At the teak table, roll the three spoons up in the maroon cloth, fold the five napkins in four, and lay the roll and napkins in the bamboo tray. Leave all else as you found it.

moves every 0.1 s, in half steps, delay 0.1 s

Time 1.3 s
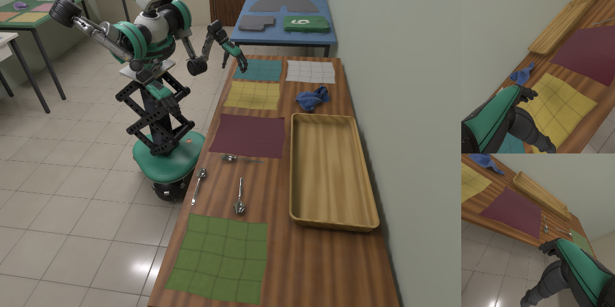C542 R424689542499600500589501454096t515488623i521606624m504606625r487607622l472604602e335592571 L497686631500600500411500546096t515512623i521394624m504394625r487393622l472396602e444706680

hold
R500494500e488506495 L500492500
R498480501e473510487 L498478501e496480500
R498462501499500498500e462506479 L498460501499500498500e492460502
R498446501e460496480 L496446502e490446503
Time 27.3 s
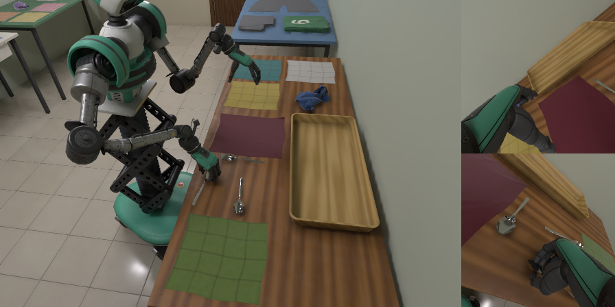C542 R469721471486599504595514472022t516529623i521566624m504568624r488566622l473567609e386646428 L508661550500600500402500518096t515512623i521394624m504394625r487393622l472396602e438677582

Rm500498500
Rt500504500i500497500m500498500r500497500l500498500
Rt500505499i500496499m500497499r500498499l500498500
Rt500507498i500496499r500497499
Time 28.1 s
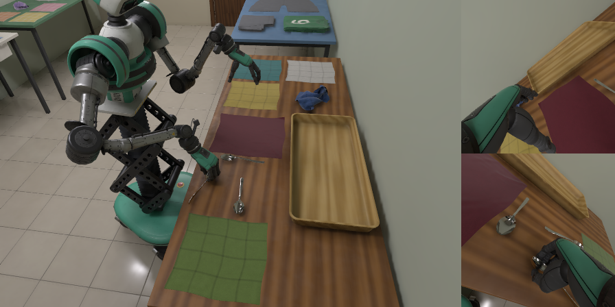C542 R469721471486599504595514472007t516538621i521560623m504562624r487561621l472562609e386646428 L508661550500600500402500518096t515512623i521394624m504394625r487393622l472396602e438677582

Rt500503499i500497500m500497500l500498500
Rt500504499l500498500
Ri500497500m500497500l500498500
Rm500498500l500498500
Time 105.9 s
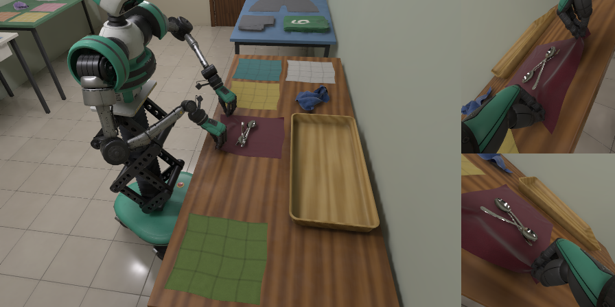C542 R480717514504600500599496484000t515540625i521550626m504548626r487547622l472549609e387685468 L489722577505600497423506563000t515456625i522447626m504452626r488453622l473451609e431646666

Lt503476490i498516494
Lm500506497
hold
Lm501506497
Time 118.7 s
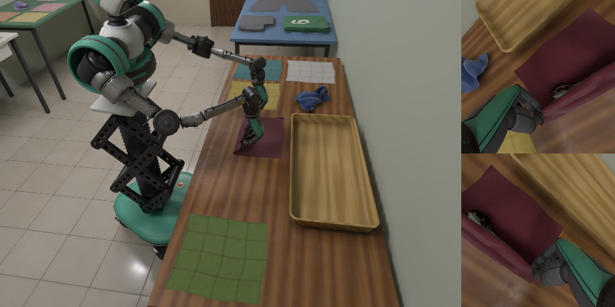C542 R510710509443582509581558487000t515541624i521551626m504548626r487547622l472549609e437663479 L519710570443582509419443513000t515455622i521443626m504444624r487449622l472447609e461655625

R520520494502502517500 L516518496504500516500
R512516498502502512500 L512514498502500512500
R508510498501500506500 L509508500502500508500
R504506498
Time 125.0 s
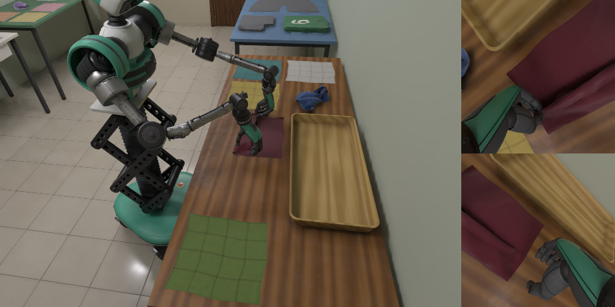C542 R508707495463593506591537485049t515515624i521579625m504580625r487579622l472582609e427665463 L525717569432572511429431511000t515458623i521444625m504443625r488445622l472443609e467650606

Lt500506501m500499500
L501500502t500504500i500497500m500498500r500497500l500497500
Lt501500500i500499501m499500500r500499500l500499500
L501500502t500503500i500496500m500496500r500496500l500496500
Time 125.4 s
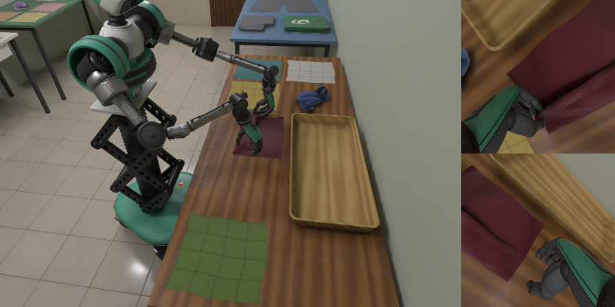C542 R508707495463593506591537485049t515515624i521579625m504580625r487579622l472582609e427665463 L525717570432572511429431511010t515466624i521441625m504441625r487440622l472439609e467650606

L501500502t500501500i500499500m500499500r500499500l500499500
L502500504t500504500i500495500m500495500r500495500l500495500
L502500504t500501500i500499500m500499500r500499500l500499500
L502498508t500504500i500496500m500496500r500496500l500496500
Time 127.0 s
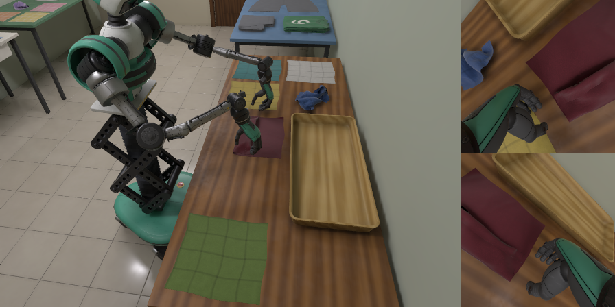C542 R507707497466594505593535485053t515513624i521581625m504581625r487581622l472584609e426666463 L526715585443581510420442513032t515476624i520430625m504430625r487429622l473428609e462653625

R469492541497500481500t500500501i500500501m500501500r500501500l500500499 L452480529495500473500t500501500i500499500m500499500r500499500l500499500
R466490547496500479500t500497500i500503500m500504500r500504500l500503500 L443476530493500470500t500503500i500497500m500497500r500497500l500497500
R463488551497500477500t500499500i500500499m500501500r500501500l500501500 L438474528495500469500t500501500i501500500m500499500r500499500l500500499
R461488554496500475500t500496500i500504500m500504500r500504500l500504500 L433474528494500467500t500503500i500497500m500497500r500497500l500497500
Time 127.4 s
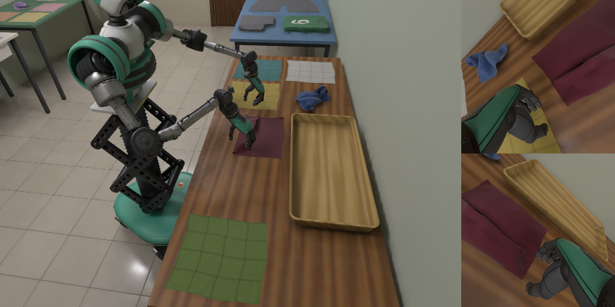C542 R502706505479598503596521484057t515511625i521583626m504584625r487584622l472586609e420670461 L517711591460591507410460514036t515478624i521428625m504427625r487427622l473425609e451654645

R459490555496500475500t500499500i500501500m501500500r500501500l500501500 L432472526494500467500t500501500i500499500m500499500r500499500l500499500
R458490558496500475500t500496500i500504500m500504500r500504500l500502500e474514502 L431474527494500467500t500503500i500497500m500497500r500497500l500497500
R460490557496500475500t500499500i500501500m500501500r500501500 L432476524494500467500t500501500i500499500m500500501r500500499l500499500
R462490553497500477500t500496500i500504500m500504500r500504500l500503499 L435478523494500471500t500503500i500497500m500497500r500497500l500497500
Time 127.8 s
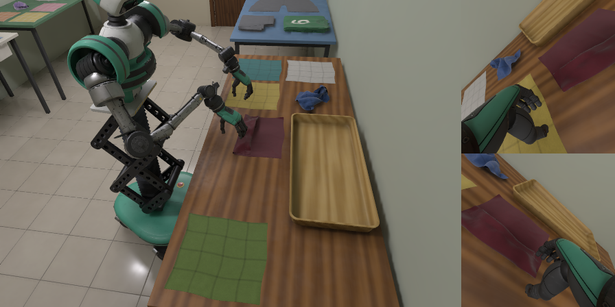C542 R494703517497600500599503484063t515508625i521586625m504586625r487587622l472589609e413674461 L504706596483599504403483515041t515481624i521425625m504425625r487425622l472423609e436647662

R464494548496500479500t500499500i500501500m500501500r500501500l501501500 L440480520495502473500t500501500i500499500m501500500r501500500l500499500
R470492543497500481500t500496500i500503500m500504500r500503500l500503499 L448482518494502476500t500503500i500497500m500497500r500497500l500497500
R474494536498500483500t500499500i500501500m500501500r500501500l500501500 L454486515496500479500t501501500i500501500m500499500r500499500l501500500
R479494529498500488500t500496500i500504500m500503500r500504500l500503499 L465490511497500486500t501504500i500497500m500497500r500497500l500497500
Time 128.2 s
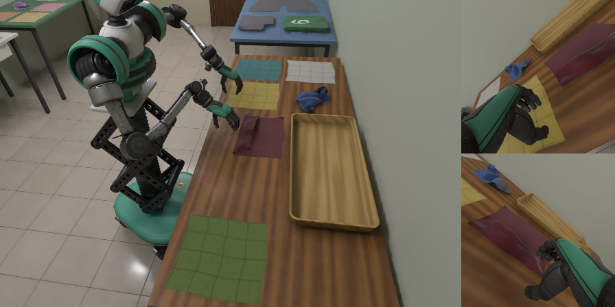C542 R488702526512599498598488484069t515505625i521589625m504589625r487589622l472592608e409677463 L493702600502600500401502516045t514483624i521423625m504423625r488423621l472420609e425632673

R485496519498500492500m500502500r500503500 L476494506497500490500m500498500
R494498510 L488496504r500498500
Lt500501500
hold
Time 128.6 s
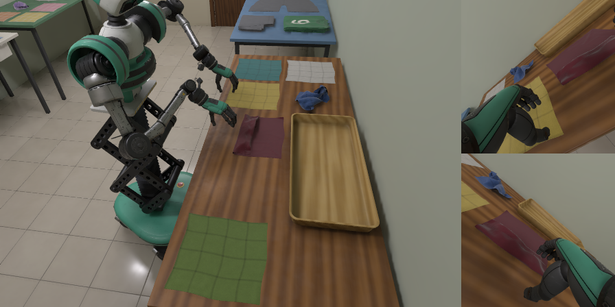C542 R486701529517599497597483484074t515502625i521592625m504591625r487592622l472594608e408678465 L489701601509600499402509516050t515486624i521421625m504421625r488421622l472418609e421624675

L500500500
hold
B501500500
B506503500
B516507501
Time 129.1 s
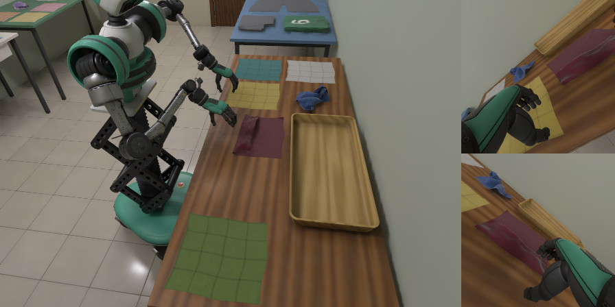C542 R486701529517599497597483484074t515502625i521592625m504591625r487592622l472594608e408678465 L489701601509600499402509516050t515486624i521421625m504421625r488420622l472418609e421623675

B526512502
B534514503
B537516503
B536516503
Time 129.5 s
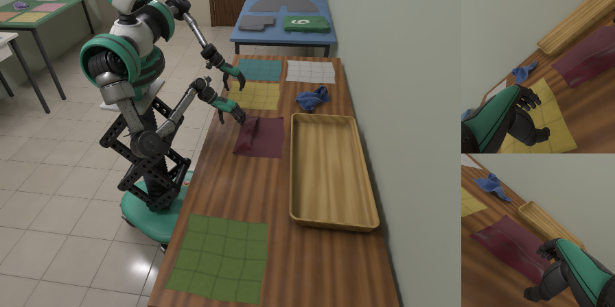C542 R498701533517599497597483484074t515502625i521592625m504591625r487592622l472594608e418678467 L500701605509600499402509515050t515486624i521421625m504421625r488420622l472418609e430623678

B530514502
B522509502
hold
hold
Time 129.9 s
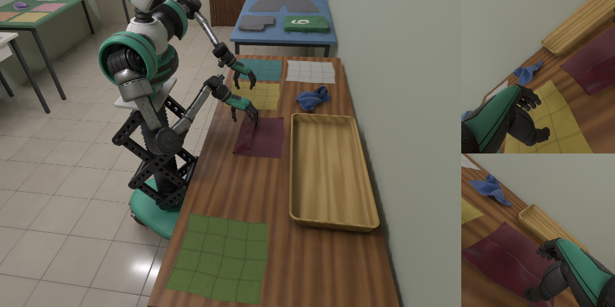C542 R510702536516599497597483485074t515502625i521592625m504591625r487592622l472594608e432678471 L512702608508600499401508515050t515486624i521421625m504421625r488420622l472418609e443623681

hold
hold
hold
hold
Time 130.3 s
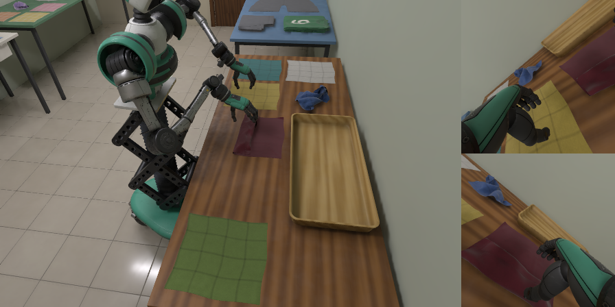C542 R509701536517599497597483485074t515502625i521592625m504591625r487592622l472594608e432678471 L511701608509600499401509515050t515486624i521421625m504421625r488420622l472418609e443623681

hold
hold
hold
hold
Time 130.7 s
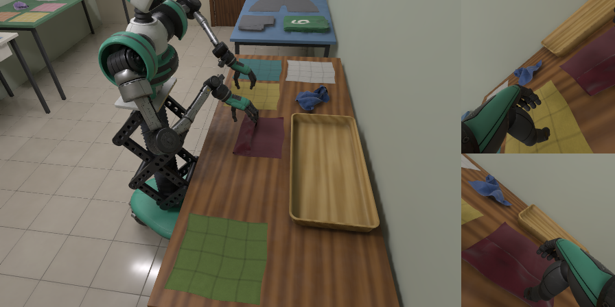C542 R509701536517599497597483485074t515502625i521592625m504591625r487592622l472594608e433678471 L512701608508600499401509515050t515486624i521421625m504421625r488420622l472418609e443623681

hold
R503504501501500502500t500499500i500501500m500502500r500501500l500501500
R502506504500500504500t500498500i500502500m500503500r500502500l500502499
R504512507501500506500
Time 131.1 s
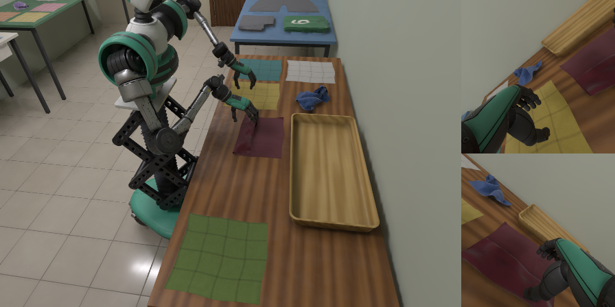C542 R510702536516599498598484485076t515502625i521592625m504592625r487593622l472594608e433678471 L512701608508600499401508515050t515486624i521421625m504421625r488420622l472418609e443623681

R506518508502500508500t501497500i500502500m500502500r500502500l500503499
R509524509503500510500r500502500
R509526509501502511500t500498500i500502500m500502500r500502500l499503499
R508526511501502511500r500502500l500502499
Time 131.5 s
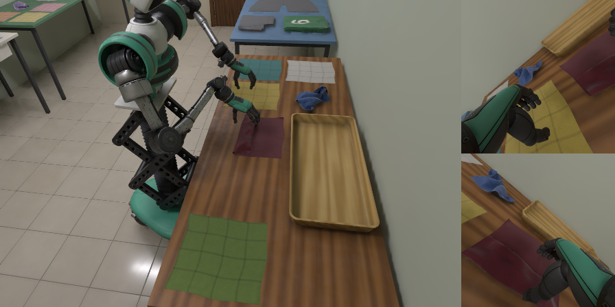C542 R511706538510599499598490485081t515498625i521594625m504595625r487595622l472596607e434679473 L512701608508600499401509515050t515486624i521421625m504421625r488420622l472418609e443623681

R507526510500500509500t500498500i500503500m500502500r500502500l500502499
R506526508501500506500
R503526505502500504500
R500524504m500501500
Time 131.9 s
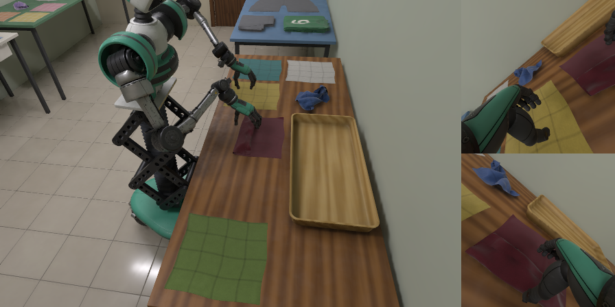C542 R512711540504600499599496484086t515496625i521598625m504597625r487597622l473597606e435680476 L512701608508600499401509515050t515486624i521421625m504421625r488420622l472418609e443623681

R501524502
R500524500500500500500
R500526500
R498524501
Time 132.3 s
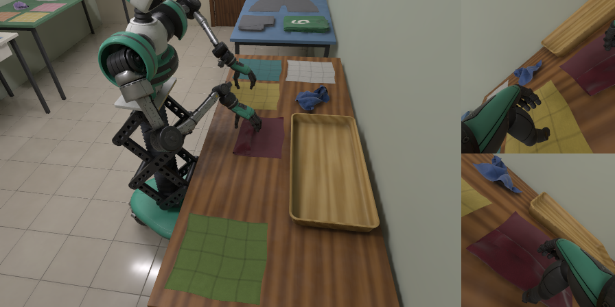C542 R512716540504600500599496484086t515496625i521598625m504597625r487597622l473597606e434680477 L512701608508600499401509515050t515486624i521421625m504421625r488420622l472418609e443623681

R498520501
R500514500
R500510500
hold
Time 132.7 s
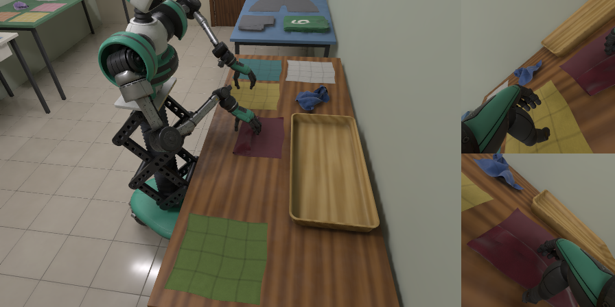C542 R512720540504600499599496484086t515496625i521598625m504597625r487597622l473597606e433681477 L512701608508600499401509515050t515486624i521421625m504421625r488420622l472418609e443623681

hold
hold
Ri500499500r500498500l500499500
R500498500499500498500t500508501i499496501m500498500r500496500l500498501
Rt500501500i500498500r500499500
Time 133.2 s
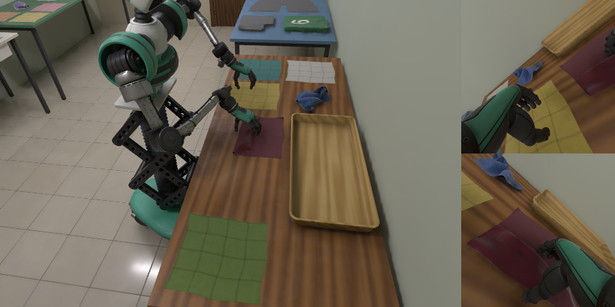C542 R512721540504600500599496484086t515496625i521597625m504597625r487597622l473595607e433681477 L512701608508600499401509515050t515486624i521421625m504421625r488420622l472418609e443623681

R498500501500500496500t500503500i500496500m500495500r500496500l499499501
Rt500501499m500495500r500496500
R497500499500500496500i500496500m500495500l500497501
R497498499t500503500i500496500m500495500r500496500
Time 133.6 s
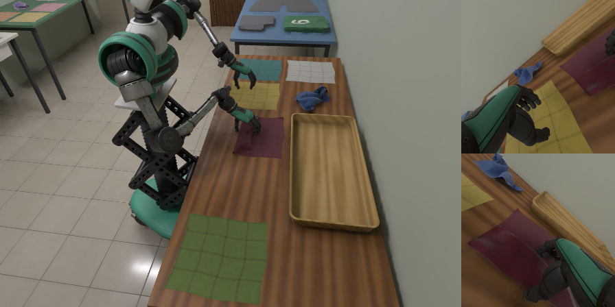C542 R512720540506600499599494484076t515501625i521593626m504592625r487592622l472593608e432681477 L512701608508600499401509515050t515486624i521421625m504421625r488420622l472418609e443623681

R497500499498500496500t500505500i500496500m500495500r500496500l500496501
Rt500505500i500496500m500496500r500496500
R498500501498500496500t500504500i500496500m500495500r500495500l500496501
Rt500504500i500496500
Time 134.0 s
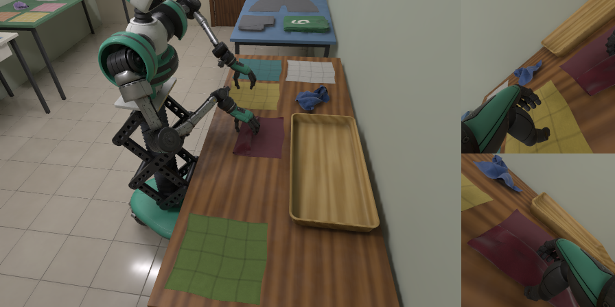C542 R512720540508600498598491484066t515506624i521588626m504587625r487587622l472589609e432681477 L512701608508600499401509515050t515486624i521421625m504421625r488420622l472418609e443623681

R498500501501500497500t500504500i500496500m500495500r500495500l500496500
R497500499500500496500t500504500i500496500e501496493
Rt500504500i500496500m500496500r500496500l500496500
R500498500500500496500t500504500i500496500l500497500
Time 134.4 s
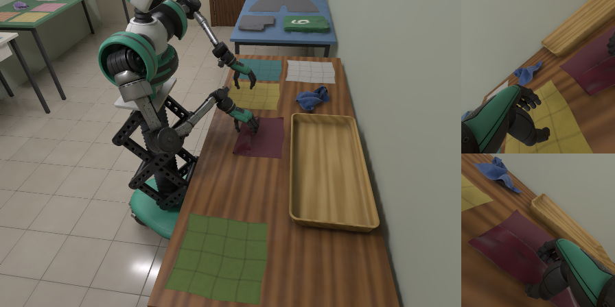C542 R511720540511599498598489484057t515510624i521583626m504582625r487582622l472584609e431681476 L512701608508600499401509515050t515486624i521421625m504421625r488420622l472418609e443623681

Rt500504500i500495500m500496500r500496500l500496500
R498498501501500497500t500504500l500497500
R498498501498500496500t500504500i500495500m500495500r500495500l500496500
R497500499497500495500t500504500
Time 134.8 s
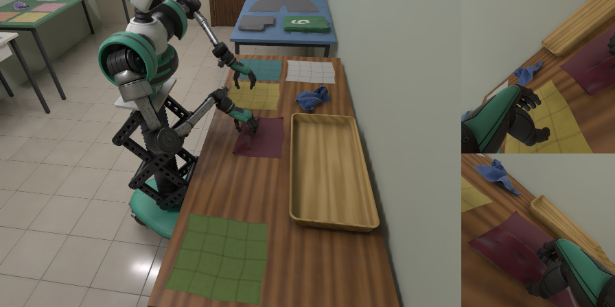C542 R511720540513599498598487484048t515514624i521578626m504578625r487578622l472580609e431681476 L512701608508600499401509515050t515486624i521421625m504421625r488420622l472418609e443623681

R498500501499500494500t500504500i500495500m500495500r500495500l500495500
R496500500501500493500t500504500
R497498499498500492500t500504500i500495500m500495500r500495500l500495500
R497500499498500492500t500505500
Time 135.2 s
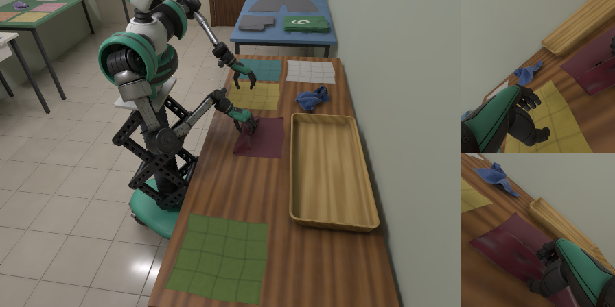C542 R511720540517598498597482484039t515519624i521573626m504572625r487573622l472575609e430681475 L512701608508600499401509515050t515486624i521421625m504421625r488420622l472418609e443623681

R498498501498500492500t500505500i500494500m500495500r500495500l500495500
R498500501498500492500t500505500
R498500501500500491500t500505500i500495500m500495500r500495500l500495500
R498500501501500493500t500505500
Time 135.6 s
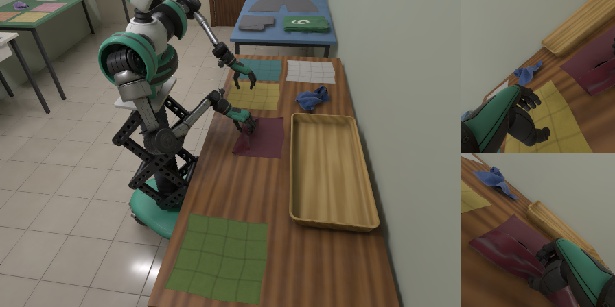C542 R511720540523597496596477484028t515524625i521567626m504567625r487568622l472570609e429681475 L512701608508600499401509515050t515486624i521421625m504421625r488420622l472418609e443623681

R498500501499500494500t500505500i500495500m500495500r500495500l500495500
R498500501498500492500t500506500
R497500499498500492500t500509498i500494498m500497499r500495500l500494500
R497500499498500492500t502523493i499486496m500494498r500494500l500493500
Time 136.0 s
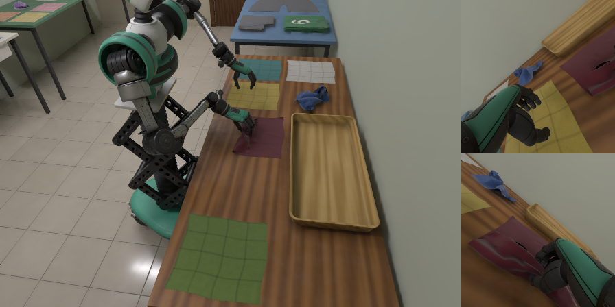C542 R511720540528596496595472484021t515528625i521565626m504562626r487562622l472564609e427682475 L512701608508600499401509515050t515486624i521421625m504421625r488420622l472418609e443623681

R498500501498500492500t503534486i499479493m500490496r500494500
R498502501498500492500t504533485i499480493m500490496
R498500501499500494500t502519491i500487495m500494498r500497500l500497500
R497500499499500494500t501511496i500490497m500498500r500497499
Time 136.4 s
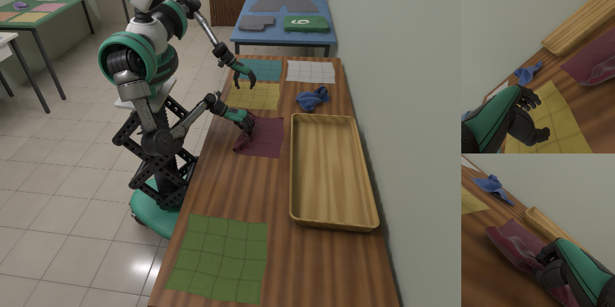C542 R510720541533594494593466485000t516544621i521557624m504555623r487557622l472558609e426682474 L512701608508600499401509515050t515486624i521421625m504421625r488420622l472418609e443623681

R497500499499500494500t500504499i499493498m500500501r500497499l500497500
R498500501499500494500t499499501i499495499r500496499
Rt499498501i499496499m500500501l500497500
R500500500
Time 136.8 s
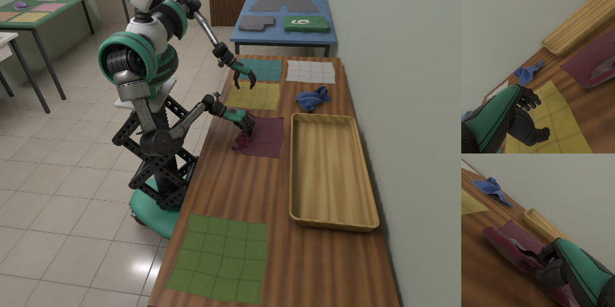C542 R510720541537593494591462485000t516542622i521556625m504555624r487553621l472555609e425682474 L512701608508600499401509515050t515486624i521421625m504421625r488420622l472418609e443623681

Rr500498500
hold
hold
hold
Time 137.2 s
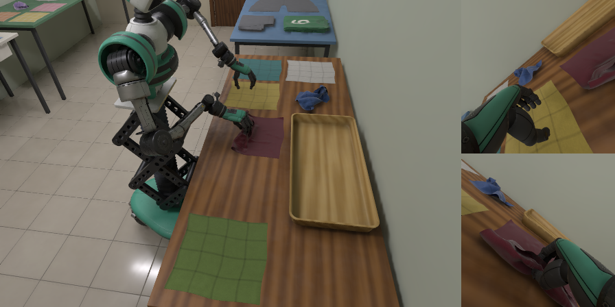C542 R510720540537593494591462485000t516540622i521555625m504555625r487552622l472553609e425682474 L512701608508600499401509515050t515486624i521421625m504421625r488420622l472418609e443623681

hold
hold
hold
hold
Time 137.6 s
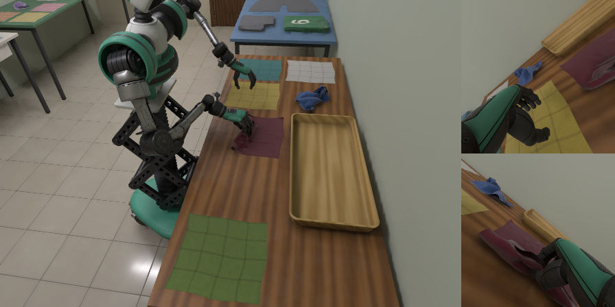C542 R510720540537593494591462485000t516540623i521555625m504555625r487551622l472553609e425682474 L512701608508600499401509515050t515486624i521421625m504421625r488420622l472418609e443623681

hold
hold
hold
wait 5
R500498500501500502500
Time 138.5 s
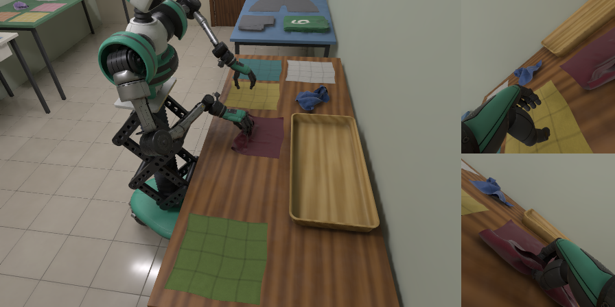C542 R510720540537593494591462485000t516540623i521555625m504555625r487551622l472553609e425682474 L512701608508600499401509515050t515486624i521421625m504421625r488420622l472418609e443623681

R500496500501500506500
R502492499501500511500
R504490498502500512500
R504488498503500514500t500503499i500497499
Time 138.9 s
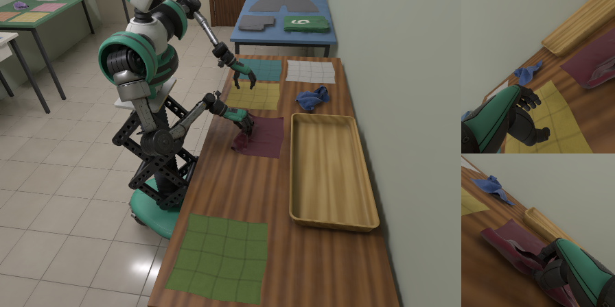C542 R510719541533594495593467485000t516540623i521555625m504555625r487551622l472553609e426682474 L512701608508600499401509515050t515486624i521421625m504421625r488420622l472418609e443623681

R502486499502500517500t500504499m500499500
R501486502503500519500t500505499i500496499
R503486501504500521500t500506498m500498499
R503490501505500522500t501508497i500494498e522494504
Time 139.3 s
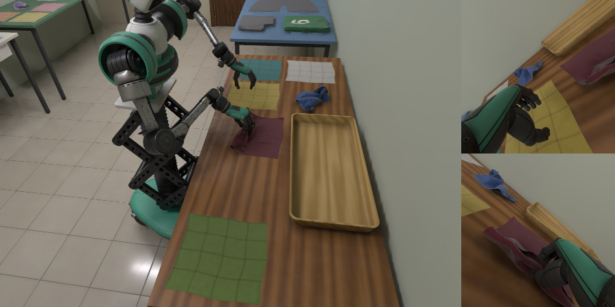C542 R510717541521598497596479484000t516540623i521555625m504555625r487552622l472553609e428682475 L512701608508600499401509515050t515486624i521421625m504421625r488420622l472418609e443623681

R504492498503500523500t501509497i500493498m500497499r500499500l500499500
R504494498503500523500t501510496
R504494498504500525500t501511496i499492497
R502494499504500529500t501512496i499491497m500498499r501498499
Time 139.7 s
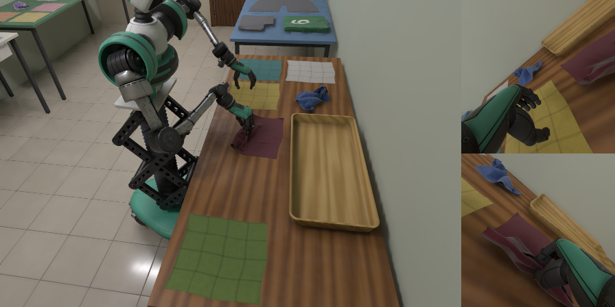C542 R510716541505600499599495484000t516541623i522554625m504553624r487552622l472552609e432681476 L512701608508600499401509515050t515486624i521421625m504421625r488420622l472418609e443623681

R504494498505500531500t501513495m501497499
R503496501505500531500t501514494i499490496l500499500
R504496500505500531500t501516494i499489496m501496499r500497500
R503496501506500533500t501517493i499488495m500496498
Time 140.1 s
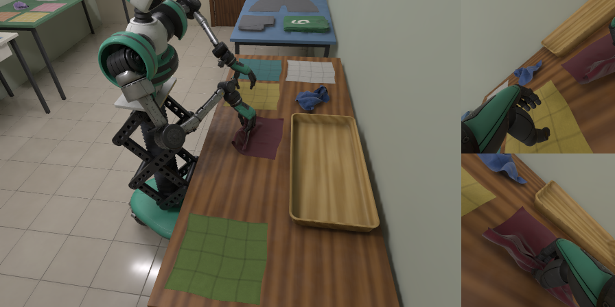C542 R510715541484599503597516484000t516541623i521554625m505553624r488552622l472552609e437680480 L512701608508600499401509515050t515486624i521421625m504421625r488420622l472418609e443623681

R504496498506500533500t502518492
R504498498504500534500t502519492i499486495m500495498l500499500e534486518
R504498498504500534500t502520491i498486494m500495498e541478510
R502500499505500531500t502521491i498485494e543474505
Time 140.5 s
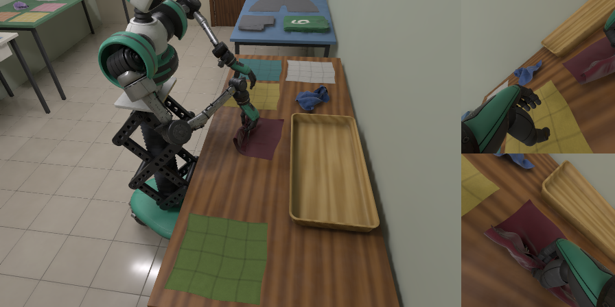C542 R510715541462592506591539485000t516542623i522554626m504552624r487551623l472551609e443678484 L512701608508600499401509515050t515486624i521421625m504421625r488420622l472418609e443623681

R502500499505500531500t502522489i498484493m500494497r500497499e541470501
R500500500504500529500t503523489e538470500
R502498499505500527500t503524488i499483492l501499500e537470501
R502500499505500527500t503525488i498482492m501494497e534470500
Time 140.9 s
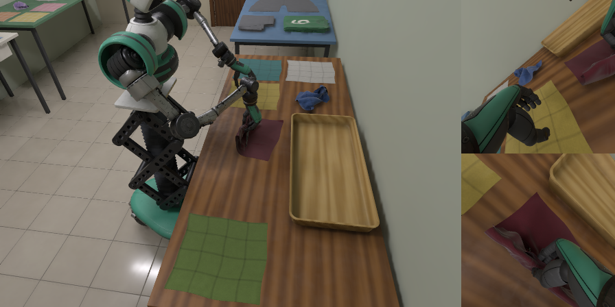C542 R509714541443582509581558487000t516542623i522555626m504551624r487550623l472551609e452672485 L512701608508600499401509515050t515486624i521421625m504421625r488420622l472418609e443623681

R502502499505500527500t503526487e533470503
R500502500505500527500t502527486i495482492m501493497e532470506
R500502500505500527500t502528485i495481491e531470508
R499502498503500528500i496480491m500492496e531470511
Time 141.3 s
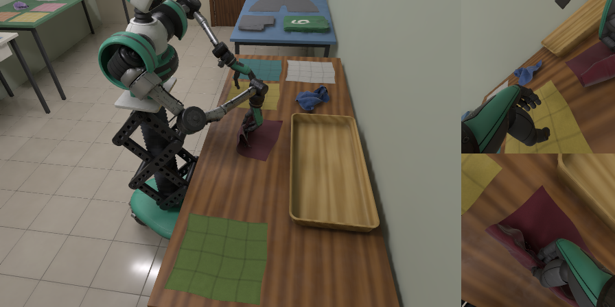C542 R509714541429569512568572489000t517543623i524554626m504551624r487549622l473550610e458666486 L512701608508600499401509515050t515486624i521421625m504421625r488420622l472418609e443623681

R499504498503500528500t502529485i495480491e529470516
R500504500505500527500e528470519
R500502500504500525500i499478490r501498499l500499500e527468522
R499504498503500523500
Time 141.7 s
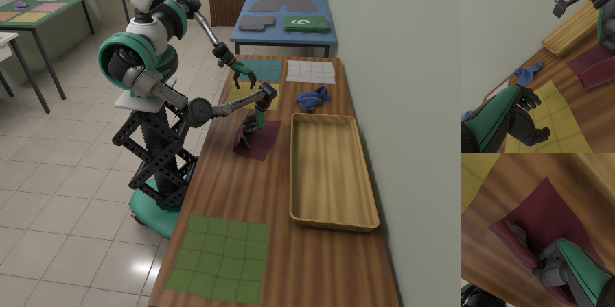C542 R508715541417554514553584492000t515544623i521556626m503550624r487549622l473550610e464660489 L512701608508600499401509515050t515486624i521421625m504421625r488420622l472418609e443623681

R499504498503500523500
R500504500504500521500
R500502500503500519500
R498502501501500515500e515478533
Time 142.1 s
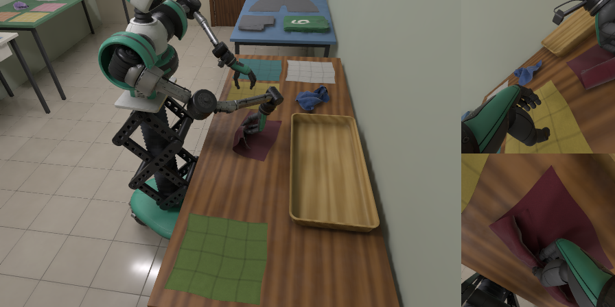C542 R508715541409540515539592494000t515545623i520556626m503551624r488548622l473549610e468656496 L512701608508600499401509515050t515486624i521421625m504421625r488420622l472418609e443623681

R497502499500500513500
R499500498500500509500
R499500498501500506500
R500498500
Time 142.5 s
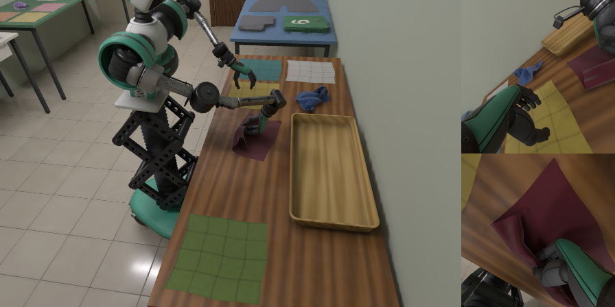C542 R507715541406532515531595495000t515545623i520556626m503551624r488548622l473549610e471652502 L512701608508600499401509515050t515486624i521421625m504421625r488420622l472418609e443623681

hold
hold
hold
R500498500501500497500e502498486
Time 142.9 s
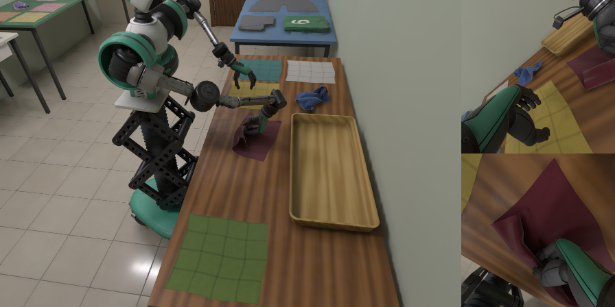C542 R508715541406531515531595495000t515545623i520556626m503551624r488548622l473549610e471652503 L512701608508600499401508515050t515486624i521421625m504421625r488420622l472418609e443623681

R500498500499500494500e501500472
R499496498498500488500e496504457
R496494500498500483500
R494492501496500479500
